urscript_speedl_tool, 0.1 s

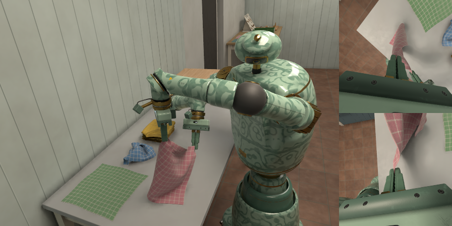R 53 624 937, -16 86 -49, -95 0 31, 2. L -63 473 785, -3 100 -1, -16 1 99, 2. Base. Camera 1558, -4 43 90, 100 9 0

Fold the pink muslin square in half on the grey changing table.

speedl(in_tool([0.000, 0.000, 0.000, 0.00, 0.00, 0.00]), a=5) # right
rq_move(255) # right
speedl(in_tool([0.000, 0.000, 0.000, 0.00, 0.00, 0.00]), a=5) # left
rq_move(244) # left
set_base([0.000, 0.000, 0.00])
